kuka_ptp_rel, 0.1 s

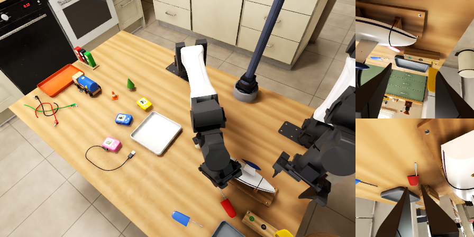R joints 50 55 42 52 77 -22, 417 153 59, 15 53 -83, -97 25 -2, 21. L joints -8 -24 127 44 79 -7, 322 311 121, 55 -12 -83, 6 99 -10, 75. Camera 640 259 711, -40 -45 -80, -67 74 -8

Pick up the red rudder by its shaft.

R: PTP_REL {A1 0.02, A2 1.58, A3 -1.95, A4 0.00, A5 -0.40, A6 0.00}
